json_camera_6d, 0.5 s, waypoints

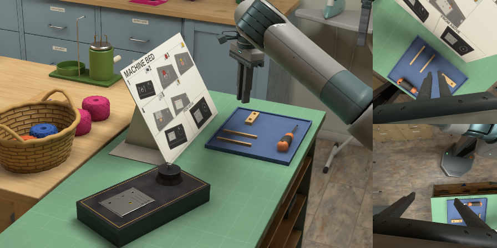R 578 -275 1932, -3 91 42, -56 33 -76, 128. L 177 -82 1898, -3 91 41, -43 -39 81, 18. Base. Camera 843, 3 -91 -42
{"right": {"position": [0.578, -0.275, 1.932], "rotation": [0.826, 0.262, -0.499, -0.562, 0.332, -0.757], "gripper": 0.128}, "left": {"position": [0.177, -0.082, 1.898], "rotation": [-0.900, 0.151, -0.408, -0.434, -0.387, 0.814], "gripper": 0.018}, "base": [0.000, 0.000, 0.000]}

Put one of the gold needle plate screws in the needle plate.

{"right": {"position": [0.578, -0.275, 1.932], "rotation": [0.826, 0.263, -0.498, -0.562, 0.333, -0.757], "gripper": 0.128}, "left": {"position": [0.210, -0.049, 1.979], "rotation": [-0.821, 0.221, -0.526, -0.570, -0.361, 0.738], "gripper": 0.018}, "base": [0.000, 0.000, 0.000]}
